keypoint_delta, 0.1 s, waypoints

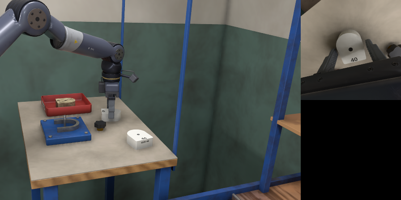R -118 467 1193, 1 100 -1, 18 -1 -98, 70. Camera 1296, 2 33 94, 100 -7 0

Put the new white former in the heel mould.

R500499500508501461493501539
